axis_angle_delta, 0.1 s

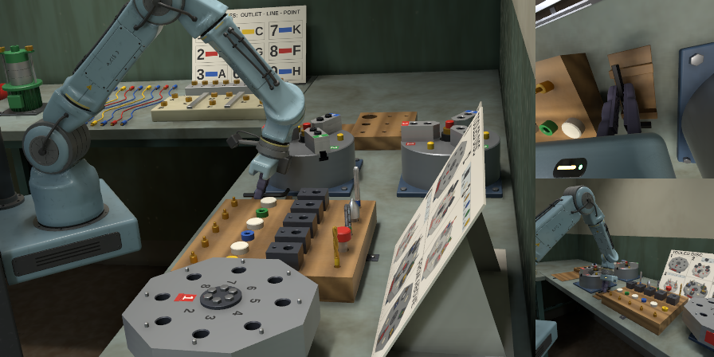R 421 -242 34, -33 11 -94, 63 76 -13, 8. Base. Camera -163 -1643 622, 37 86 -35, 90 -42 -9

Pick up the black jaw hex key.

position: 0.7 0.8 3.8; rotation: -0.78 0.29 -0.56 9.8; gripper: 0.0
base: 0.0 0.0 0.0
